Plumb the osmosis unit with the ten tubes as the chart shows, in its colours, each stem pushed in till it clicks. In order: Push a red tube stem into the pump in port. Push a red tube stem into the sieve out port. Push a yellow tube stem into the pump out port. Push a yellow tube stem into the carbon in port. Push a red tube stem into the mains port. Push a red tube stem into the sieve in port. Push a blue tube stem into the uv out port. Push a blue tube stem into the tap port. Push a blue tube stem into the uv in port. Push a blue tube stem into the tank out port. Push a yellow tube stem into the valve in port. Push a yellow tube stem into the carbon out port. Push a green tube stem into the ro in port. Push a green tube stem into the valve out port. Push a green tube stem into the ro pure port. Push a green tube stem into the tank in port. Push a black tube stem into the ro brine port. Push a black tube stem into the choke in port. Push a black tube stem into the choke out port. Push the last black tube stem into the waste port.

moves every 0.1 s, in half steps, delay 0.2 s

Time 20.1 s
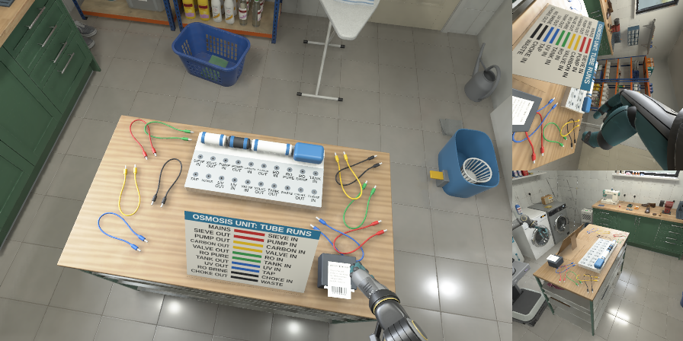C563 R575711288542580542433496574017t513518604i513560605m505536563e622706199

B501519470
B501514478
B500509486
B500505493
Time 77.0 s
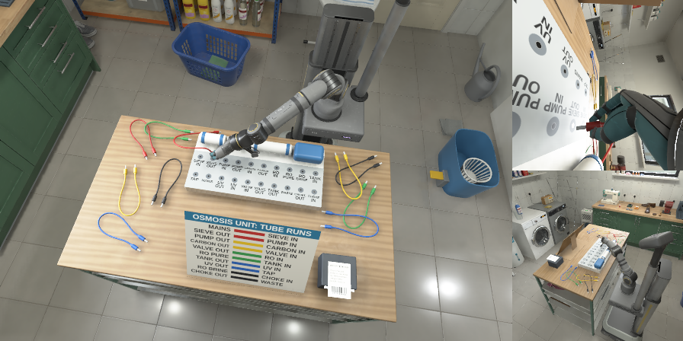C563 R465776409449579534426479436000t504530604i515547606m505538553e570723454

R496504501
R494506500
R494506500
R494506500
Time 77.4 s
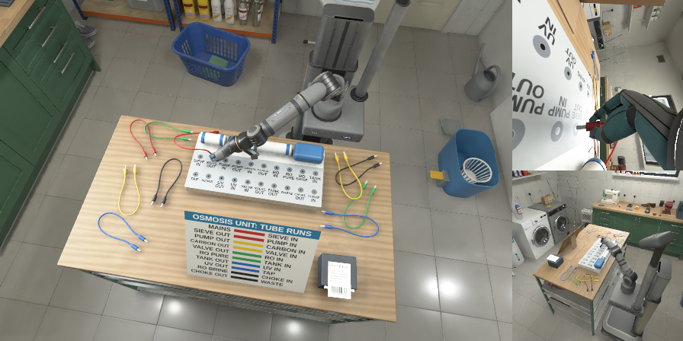C563 R464777409448579534426479436001t505530604i515547606m505538553e570723453

R496504501
R497504503
hold
R502502501
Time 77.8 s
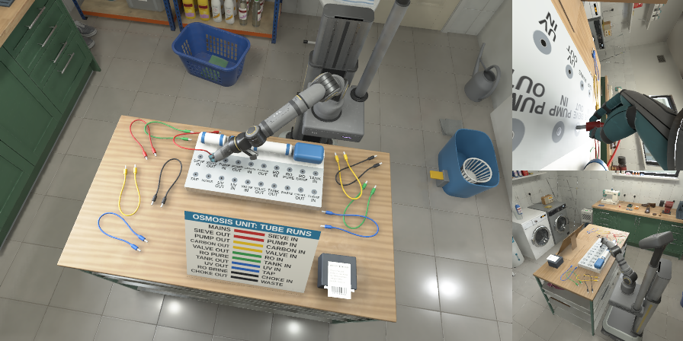C563 R463778409448579534426479436001t505530604i515547606m505538553e569724453

R507502498
R506502502
R500502506t507514496i500487495
R493502509t508516496i501485494
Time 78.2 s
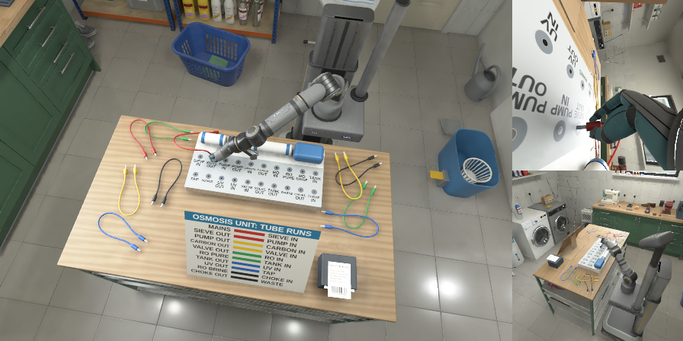C563 R464778409448579534426479436001t504530604i515547606m505538553e570724453

R491504508t508518494i502482492
R496502501t508520493i503480491
R501502498t508522491i503478489
Rt508524490i504476488
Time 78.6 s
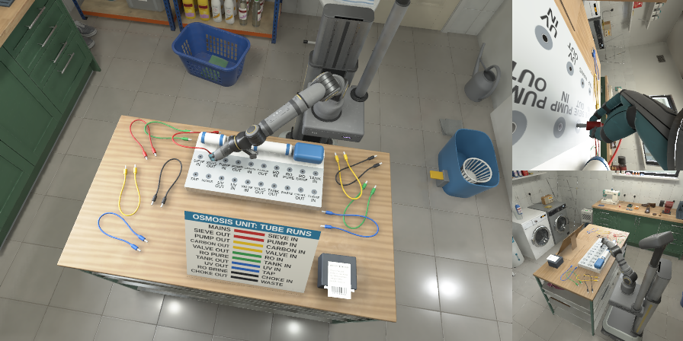C563 R463778410448579534426479436001t504530604i514548606m505538553e569724453

R501502498t509521492i504479490
Rt509514496i502486494
Rt510511498i501490496
Rt511512497
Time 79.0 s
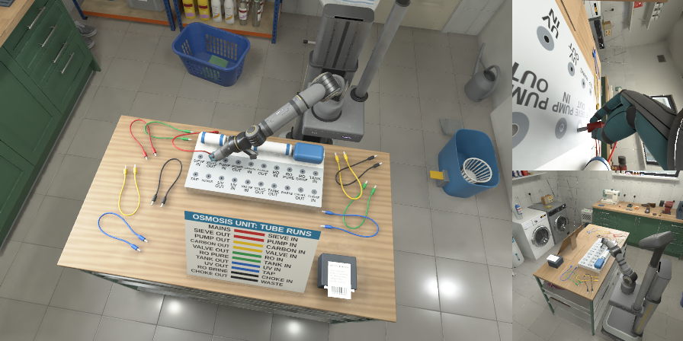C563 R463779410448579534426479436000t501530603i514546605m505538553e569724453

Rt511513497
hold
R500500500i502489496
hold
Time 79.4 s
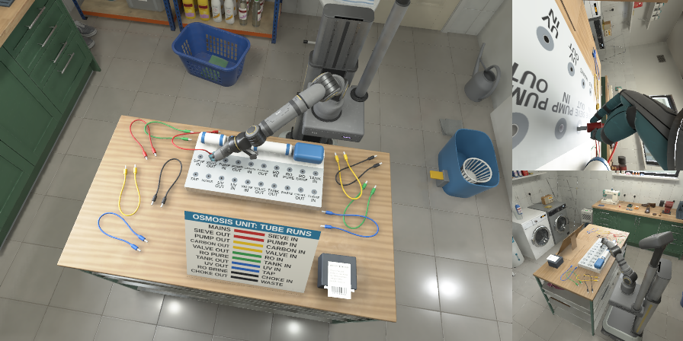C563 R463779410448579534426479436001t503529604i514546605m505538553e569724453

Rt510515496i502488495
R500504500t510521493i502482492m500499500
R500508500t510524491i503478489
R498514501t511526489i503476487
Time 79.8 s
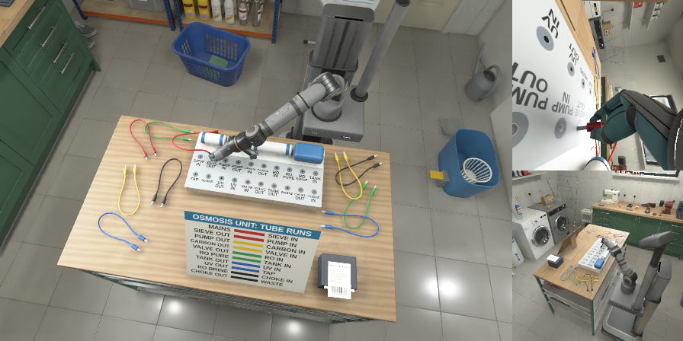C563 R463779410448579534426479436000t503530604i515546605m505538553e569724453

R497516503t512527488i503473485
R496516505t515528487i504474484
R499514504t517519494i502484492
R499514502t518507500i500499500m500501499
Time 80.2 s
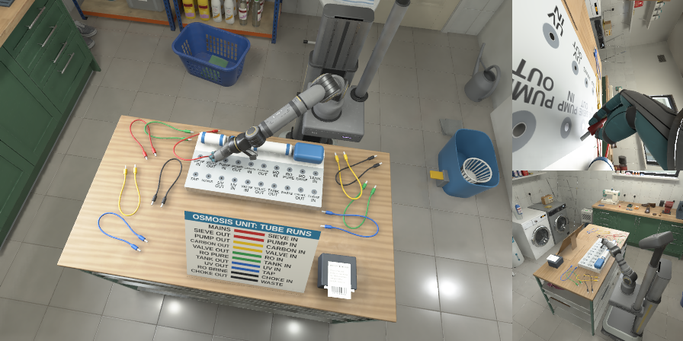C563 R463781411448579534426479436000t496539599i516534600m505538553e569725452

R499514502t510498503i498510507
R499514502t506500501i499506504
R502514501t506504499i500501501m500499500
R500516500t506506497i501499499
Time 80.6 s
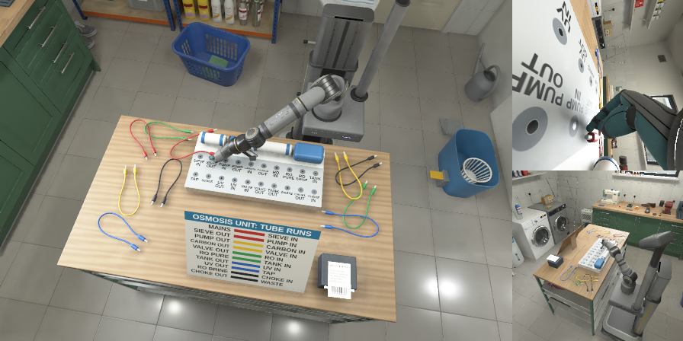C563 R463783411448579534426479436000t509547599i517528598m505539552e570725451

Rt506507496i501496497
R498512499t506509495i501494496
R499506498t506506497i501496497m500500499
R501502498t505499501i499503501m500501498
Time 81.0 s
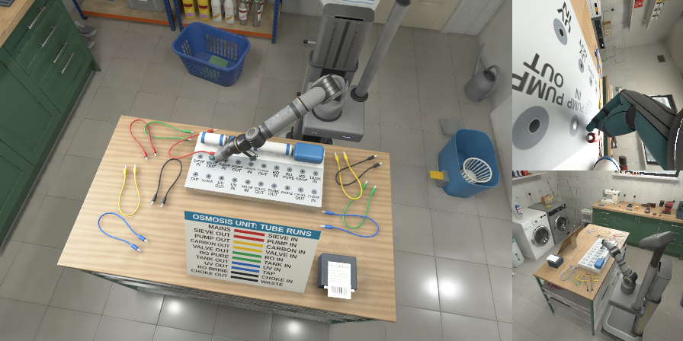C563 R463783411448579534426478436000t509549597i517528597m505539552e570725451

Rt504491505i499511505
Rt503486506i498516507m500499499
Rt503488506m500498502
Rt503491504m500498504
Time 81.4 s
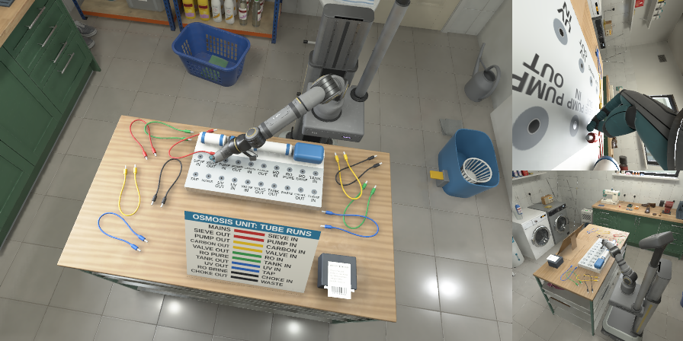C563 R463783411448579534426479436000t509544600i517531598m505540551e570725451

Ri499511505m500498504
Rt503492504i499513506m500499509
Rt503494504i500511506m500499508
Rt503484503i500520506
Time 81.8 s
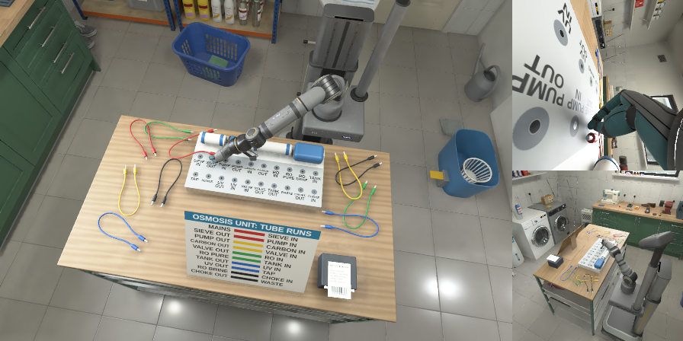C563 R463783411448579534426479436000t507542602i516533599m505537556e570725451

Rt503480502i499528505
Rt503479501i498532503
Rt502485500i497522500
Rt505487501i499504500
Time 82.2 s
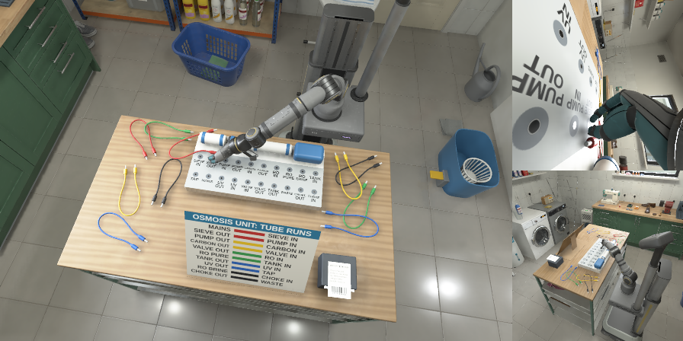C563 R463783411448579534426479436008t508528604i515559605m505536562e570725451

Rt507489500i500495500
Rt508490501
Rt509490501i499496500
R499500498505500495500t510491501
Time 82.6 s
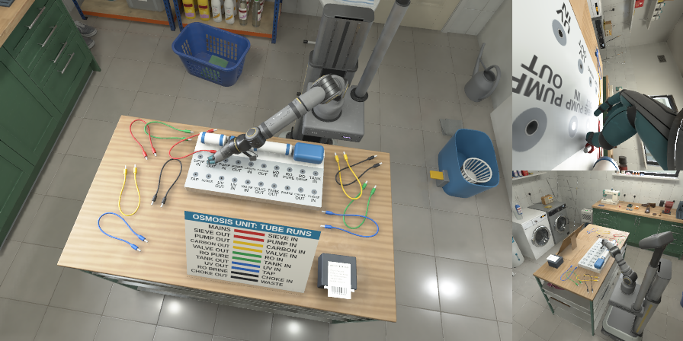C563 R463783411448578534426479436016t508521603i514562605m505536562e569725451

R500488494513500489500t511491501
R498476491520500481500t511492501
R499466489523500477500t509494501
R500468492520500481500t500501501
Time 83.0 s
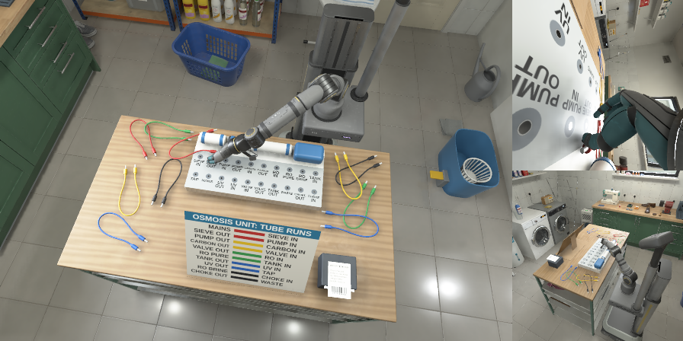C563 R463781410452579539425487435022t517514604i513561605m505536562e566725453

R501480496t495505500
R502492499505500495500t494506500
R500498500
Rt498503500
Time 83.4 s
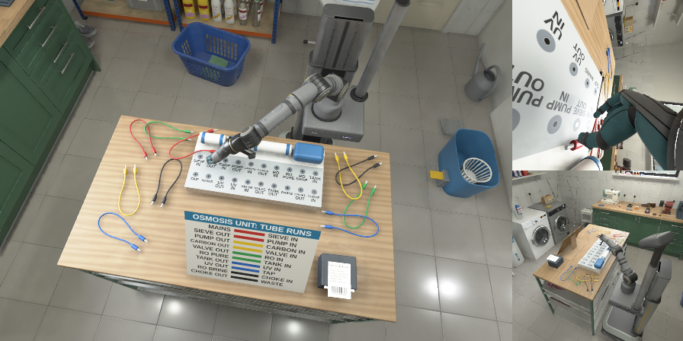C563 R463777409459579546425500434020t515516604i513561605m505536562e562727455

hold
hold
hold
hold
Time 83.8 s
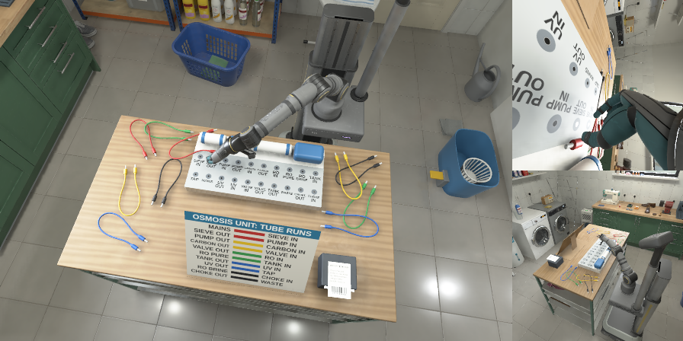C563 R463777409459579547425500434017t513518604i513561605m505536562e562727455

hold
hold
hold
hold
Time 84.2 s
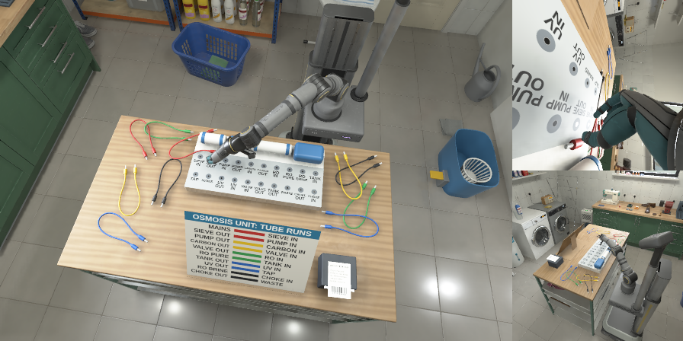C563 R463777409459579547425500434017t513519604i513561605m505536562e562727455

hold
hold
hold
hold
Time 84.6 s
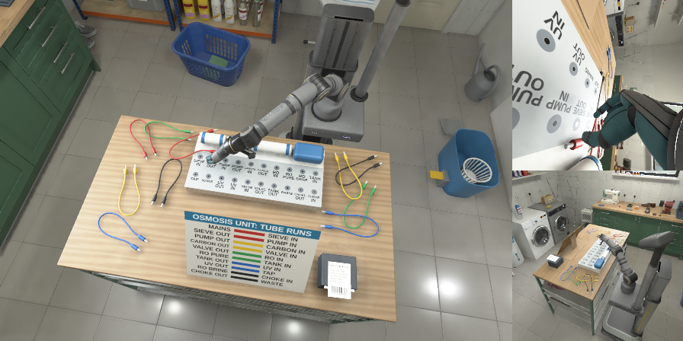C563 R463777409459579547425500434017t513519604i513561605m505536562e562727455

hold
hold
hold
R506480493
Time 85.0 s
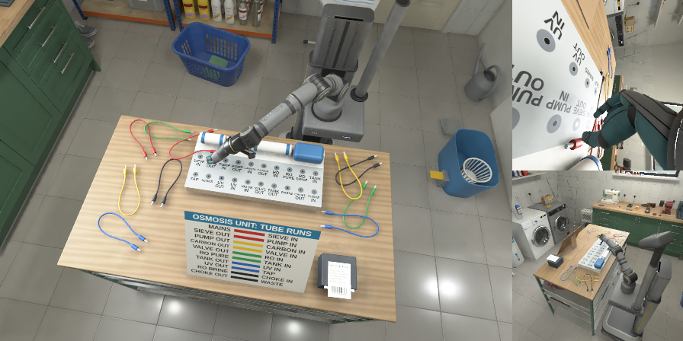C563 R463777409459579547425500434017t513519604i513561605m505536562e562727455

R514458487499500498500
R529432487498504485500
R539424501496508470500
R553428532489506457500
R564440562481498451500
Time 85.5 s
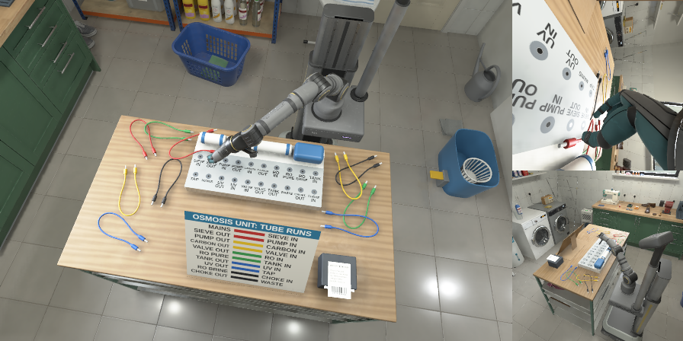C563 R466769408463581546424503435017t513519604i513561605m505536562e561726456

R571450587472488453500
R568456598464482457500
R550460603457476467500
R526460605453472476500
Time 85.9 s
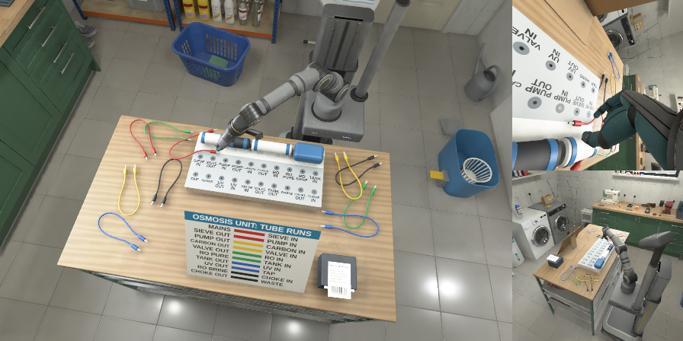C563 R478759418487593535428516432017t513519604i513561605m505536562e565715470

R492464602449468488500
R464466592447468495500
R440474579446468506500
R429478567446472514500
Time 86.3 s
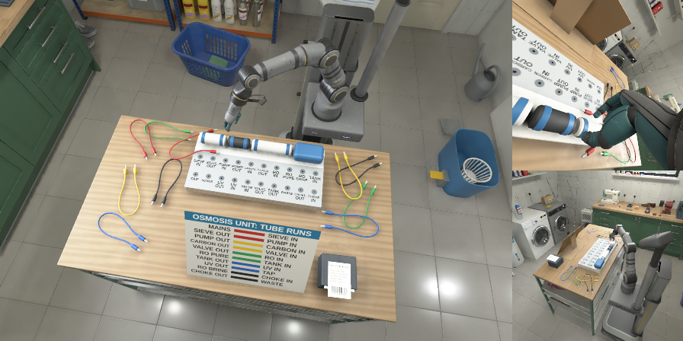C563 R482753435495600507443503418017t513519604i513561605m505536562e568710485

R425482560448476523500
R425484553448480529500
R424488547450484536500
R426490541454488539500
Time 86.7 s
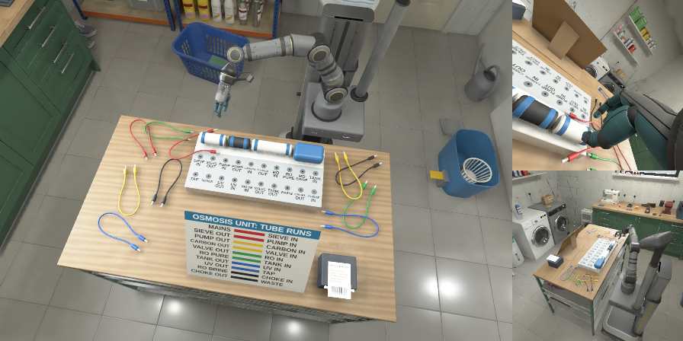C563 R470748445488596473459471414017t513519604i513561605m505536562e559714493

R434494535460492539500
R445498526467496534500
R458502515475500528500
R469502508482502520500
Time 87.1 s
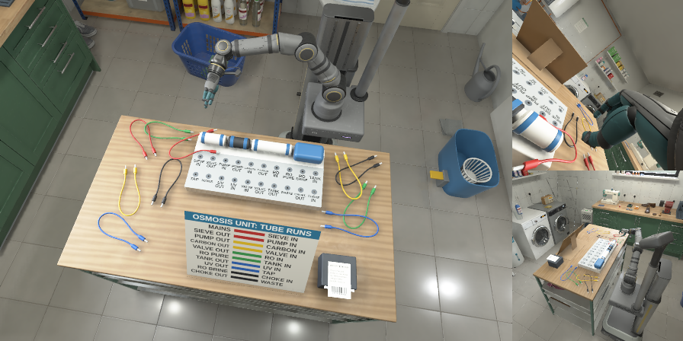C563 R457746452471580448476441423017t513519604i513561605m505536562e551720500

R480500503488502511500
hold
R499500498
hold
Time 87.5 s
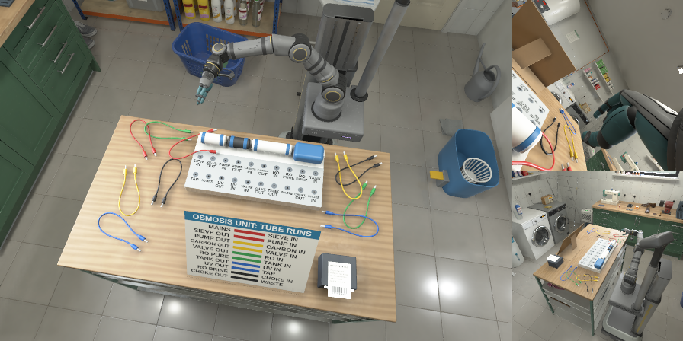C563 R451746453462570440482431430017t513519604i513561605m505536562e548723502

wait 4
R501500496
hold
hold
R520500489501494498500
R542500477499486496500
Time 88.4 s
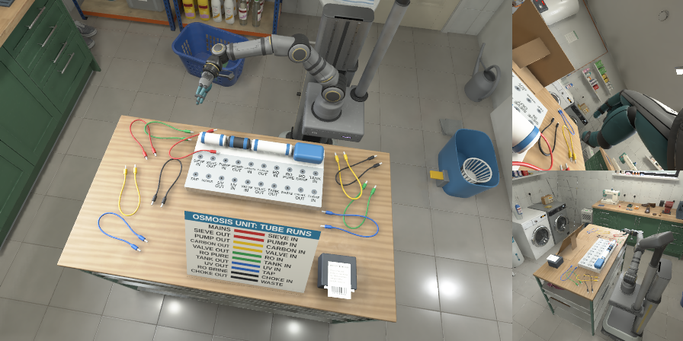C563 R451746453462570440482431430017t513519604i513561605m505536562e548723502

R571500462498476491500
R590500453497468489500
R603500446496464484500
R608500443496462484500
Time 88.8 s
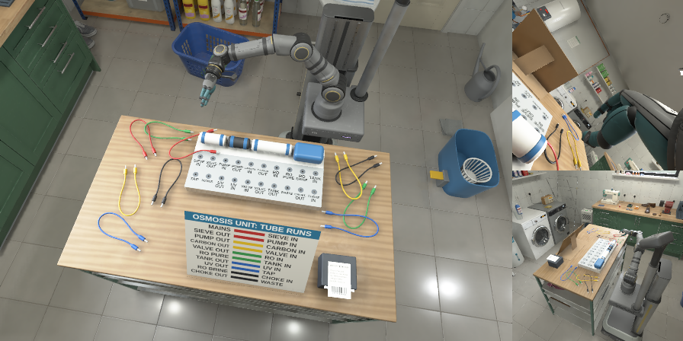C563 R459746449470571436487430429017t513519604i513561605m505536562e552720501

R611502440497460482500
R613502440498460485500
R613502440499462483500e525482493
R613500440499462483500
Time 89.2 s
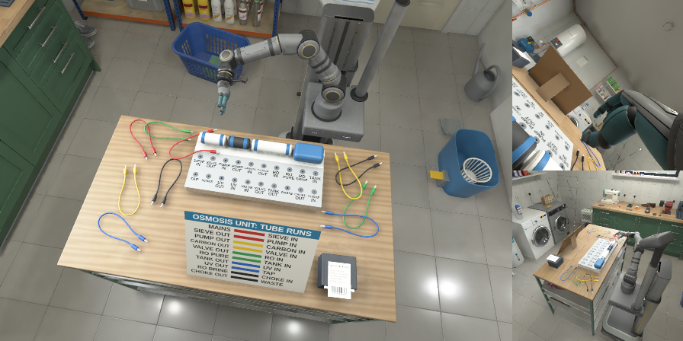C563 R479746439492571430496430429017t513519604i513561605m505536562e557715499

R611500440499462483500
R611500438499462483500
R611500438501462484500
R611502440501464484500
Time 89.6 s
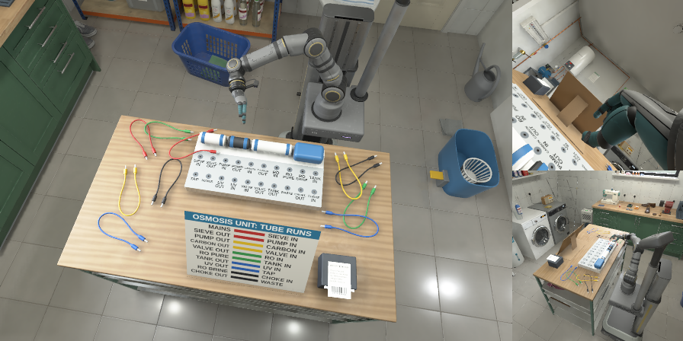C563 R499746429514570430506429430017t513519604i513561605m505536562e562712497

R611502440501464484500
R611502440501464484500
R609500437501464484500
R609500437501464484500
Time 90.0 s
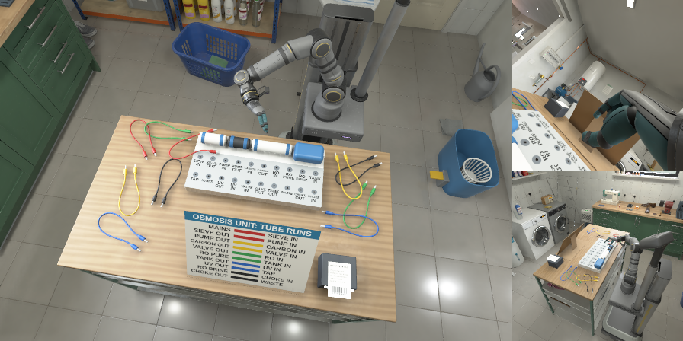C563 R520746419536567435513428432017t513519604i513561605m505536562e566710493

R609502437501466484500
R611502438502466484500
R611502438502466484500
R611502438502466484500
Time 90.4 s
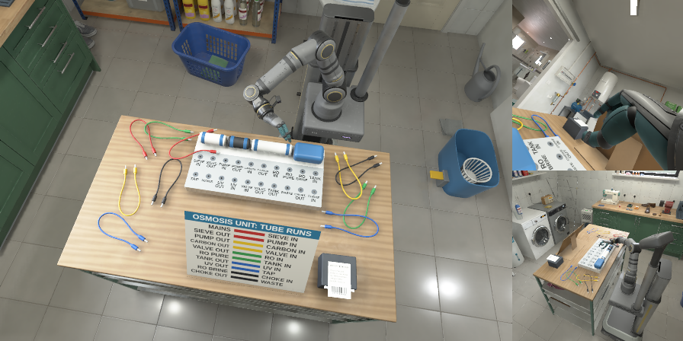C563 R540747408555563446520426435017t513519604i513561605m505536562e567710489

R611502438503466482500
R609502439502468484500
R599500445502472486500e477516473
R584500453501476488500
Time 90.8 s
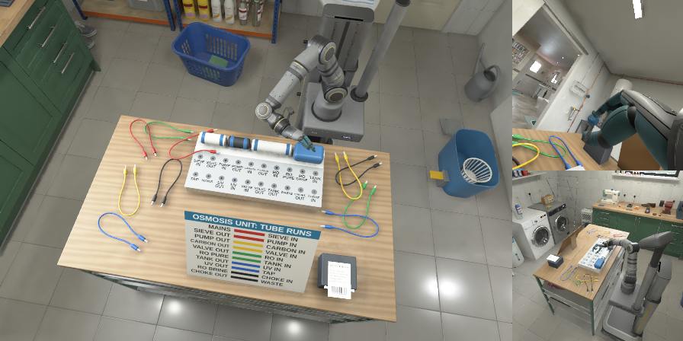C563 R560747398571558460526425439017t513519604i513561605m505536562e565711484

R564500464503482490500
R547500474502486492500
R527500485501492496500
R512500493
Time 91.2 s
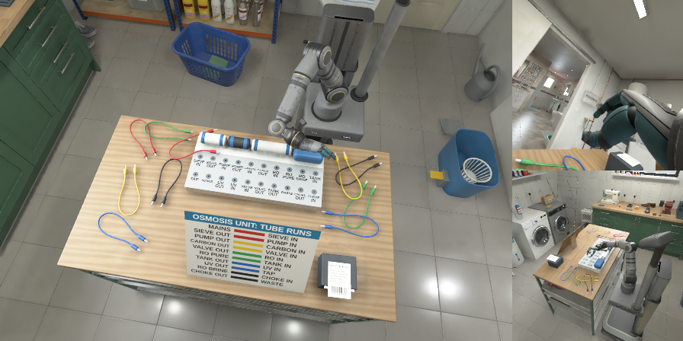C563 R575747391580553472530424442017t513519604i513561605m505536562e562714480

hold
hold
hold
hold
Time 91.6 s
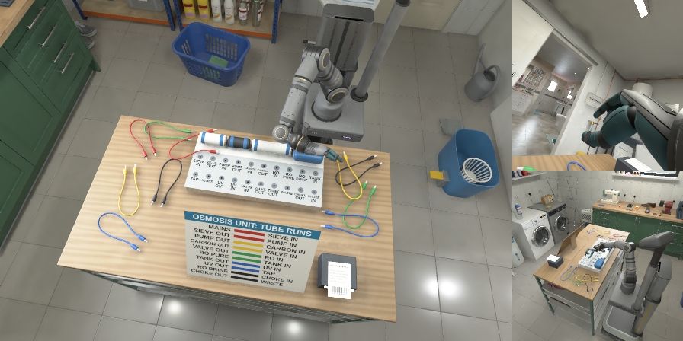C563 R578747389582552474530424443017t513519604i513561605m505536562e561714479

hold
R498500499
R498500501
hold
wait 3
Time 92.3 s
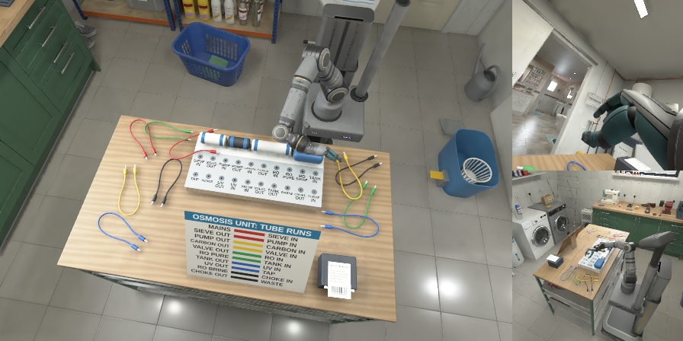C563 R577747390582552474530424443017t513519604i513561605m505536562e561714479

B499496500
B498489500
B497481500
B495473500
B494466500
B492458500
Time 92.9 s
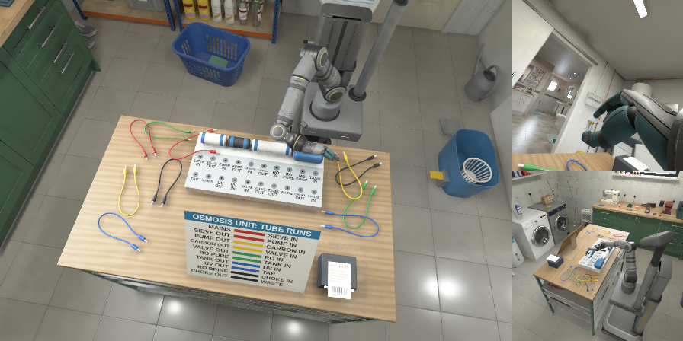C563 R573747391582552474530424443017t513519604i513561605m505536562e555714482

B491452500
B489445500
B489440500
B488435500
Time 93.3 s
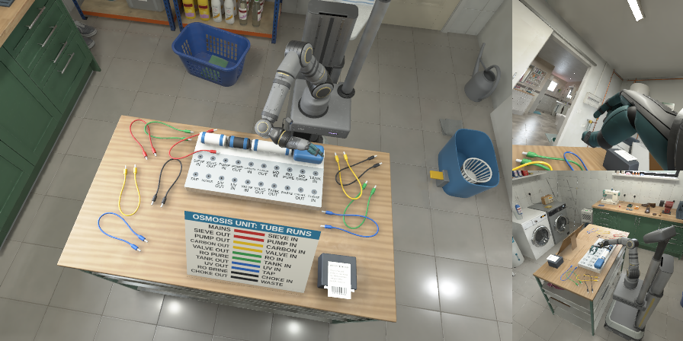C563 R557747397582552474530424443017t513519604i513561605m505536562e538714488

B487431500
B486427500
B486424500
B486423500
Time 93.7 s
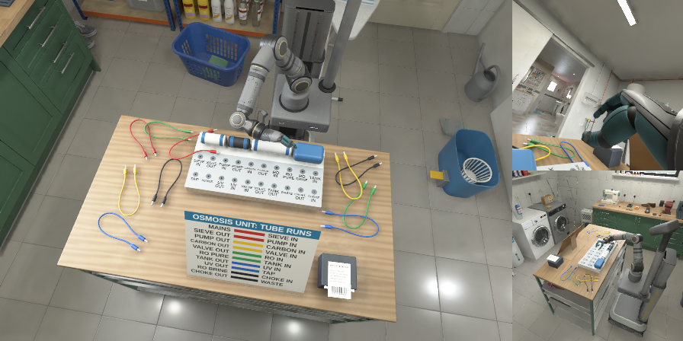C563 R532747406582552474530424443017t513519604i513561605m505536562e512714497

B486423500
B486423500
B486423500
B486425500
